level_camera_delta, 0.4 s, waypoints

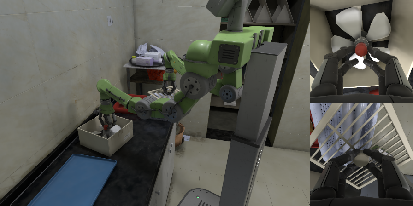R 102 592 1414, 0 100 0, 99 0 -10, 6, tips 20 -10 145, 18 12 145, -18 8 145, -18 -10 146. L -283 686 1110, 0 100 -2, -78 1 62, 24, tips 18 19 147, 18 -21 147, -18 -15 145, -18 13 144. Base. Camera 788, 0 43 90, 100 0 0

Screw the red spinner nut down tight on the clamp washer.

R500500500500500500494t495524486i505459468m505464471r506535478 L508500486500611500484t500485495i498520493m500511496r500489496 B500500500
